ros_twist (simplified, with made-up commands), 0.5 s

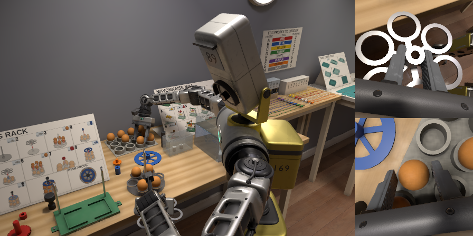R 475 -478 926, 13 45 -88, 96 -28 0, 51. L 304 92 988, 3 -72 -70, -100 -3 0, 23. Base. Camera 198 770 1617, 6 -91 -41, -100 -7 0

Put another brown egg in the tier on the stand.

right_twist: {linear: {x: 0.000, y: 0.000, z: -0.003}, angular: {x: 0.00, y: 0.00, z: 0.00}}
right_gripper: {position: 0.047}
left_twist: {linear: {x: 0.000, y: 0.000, z: 0.000}, angular: {x: 0.00, y: 0.00, z: 0.00}}
left_gripper: {position: 0.000}
cmd_vel: {linear: {x: 0.000, y: 0.000}, angular: {z: 0.000}}
